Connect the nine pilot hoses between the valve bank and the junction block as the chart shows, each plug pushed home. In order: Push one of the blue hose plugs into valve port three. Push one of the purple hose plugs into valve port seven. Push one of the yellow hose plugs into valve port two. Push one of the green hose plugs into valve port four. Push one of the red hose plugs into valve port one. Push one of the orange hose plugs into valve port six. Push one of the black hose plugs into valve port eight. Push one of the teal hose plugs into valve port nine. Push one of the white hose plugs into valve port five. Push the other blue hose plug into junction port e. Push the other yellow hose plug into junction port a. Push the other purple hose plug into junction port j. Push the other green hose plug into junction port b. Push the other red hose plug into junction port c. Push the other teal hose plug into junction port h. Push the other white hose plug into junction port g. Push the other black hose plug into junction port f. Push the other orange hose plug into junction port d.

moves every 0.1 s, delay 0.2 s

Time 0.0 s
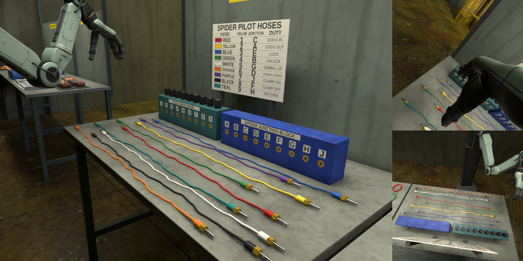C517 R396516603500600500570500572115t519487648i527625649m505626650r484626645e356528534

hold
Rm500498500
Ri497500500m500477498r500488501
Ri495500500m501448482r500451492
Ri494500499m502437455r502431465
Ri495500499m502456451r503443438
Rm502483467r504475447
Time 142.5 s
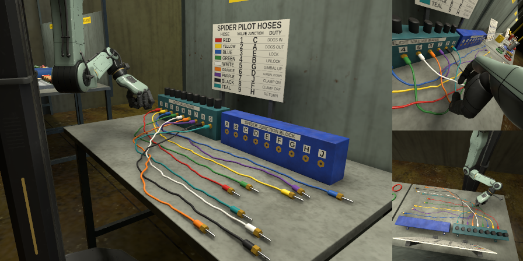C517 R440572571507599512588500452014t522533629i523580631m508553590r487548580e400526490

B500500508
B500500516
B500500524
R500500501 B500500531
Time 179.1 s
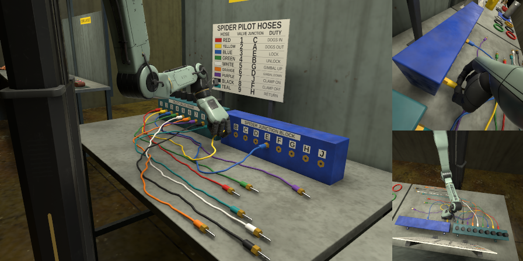C517 R521590532502596526557520421000t524552628i526569629m508553576r486551568e458526464

R499499500t499485500i498507501m500499511r500498510
R499499500t499484500i498510501m500499509r500498508
R498497500t499488501i497509501m500500505r500499505
R498495499t500496501i499503501r500500502
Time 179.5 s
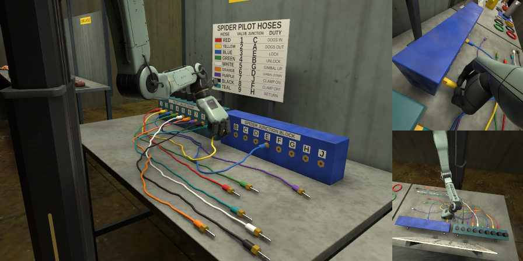C517 R521590532502596527558521421005t523539628i525575630m508552587r486548578e457527463

R499492499
R499488498499501500500i500499500
R497481495499504500500
R497477490500508500500
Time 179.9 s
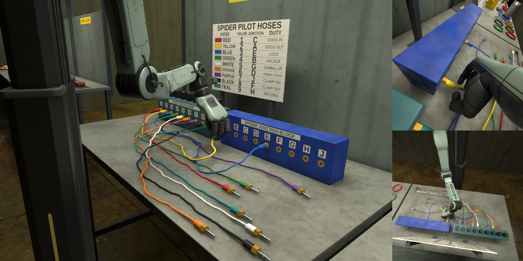C517 R521587532502596527558521421011t523535629i523578631m508552589r486548580e457527463

R504481479500512500500
R513488469499516501500
R520496464499518501500
R523501462499518500500
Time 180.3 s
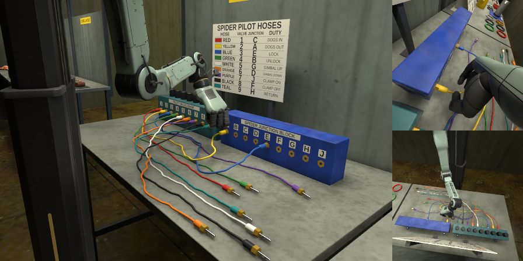C517 R521578525506596526546521414011t523535629i523578631m508552589r486548580e457527461

R523503462499518499500
R523503462499518499500
R523503462499518499500
R524503463499519499500
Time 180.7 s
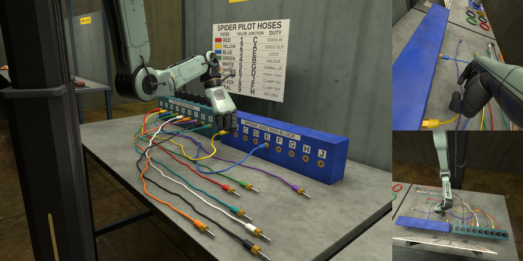C517 R531578508513596523521521404011t523535629i523578631m508552589r486548580e458527459

R524503463498519499500
R524503462498518500500
R524503462498518500500
R524502463498518499500
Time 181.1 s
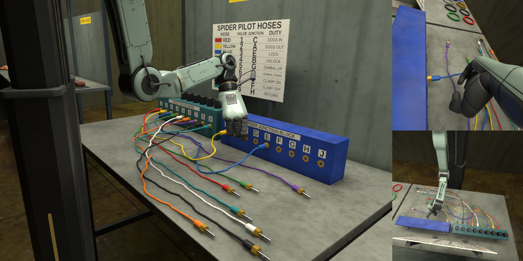C517 R543580489519597517490519402011t523535629i523578631m508552589r486548580e462527459

R524503463498518498500
R524503462498518498500
R525503462498518499500
R525503463498519500500
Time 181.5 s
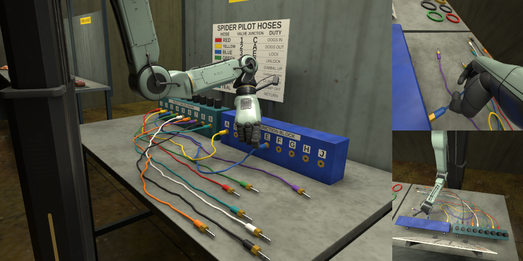C517 R553581472524597510464518408011t523535629i523578631m508552589r486548580e469525459

R525503465498518501500
R524503465498518501500
R523503466497518501500
R521505467497517502500
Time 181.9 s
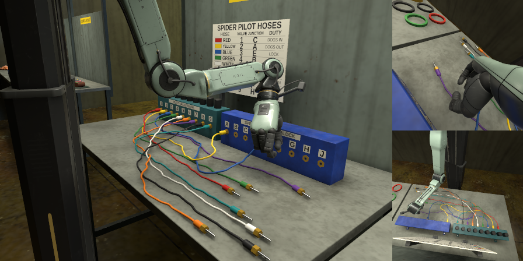C517 R562583458524597502443516419011t523535629i523578631m508552589r486548580e482522459

R515511475498516504500
R510517484499515506500
R505517492499512506500
R501513498499508504500
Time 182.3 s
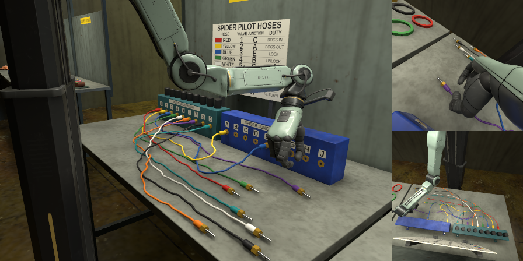C517 R570587445519598494424510436011t523535629i523578631m508552589r486548580e498515458

R500507500500504502500
R499502500500501501500
hold
hold
